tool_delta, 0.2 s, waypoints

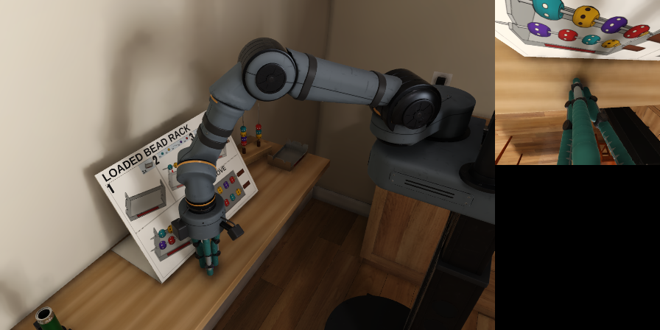R -110 707 587, 0 100 1, -18 -1 98, 20. Base. Camera 724, -1 57 82, 100 2 0

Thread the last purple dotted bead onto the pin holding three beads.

R500500494501501499492 B500500500
